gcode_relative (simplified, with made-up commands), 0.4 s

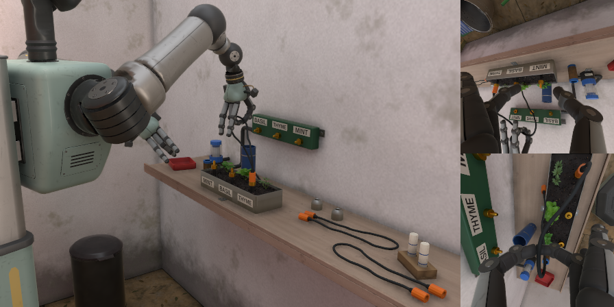R 702 -72 1062, 22 -6 -97, -97 11 -23, 0, tips 0 -9 128, 23 90 139, 0 3 130, -23 82 143. L 535 105 974, 53 -42 -74, 62 78 0, 53, tips 0 36 145, 23 -101 131, 0 -35 147, -23 -103 129. Base. Camera -482 -989 1349, 75 61 -25, 64 -77 1

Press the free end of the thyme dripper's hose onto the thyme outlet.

T1 G91 G1 X13.0 Y-40.2 Z42.9 A0.3 B-0.8 C-1.5 S0.0
T1 M100 (index) 0.0 -0.1 0.1
T1 M100 (ring) 0.0 -1.0 1.0
T2 G91 G1 X0.0 Y0.0 Z0.0 A0.0 B0.0 C0.0 S53.3
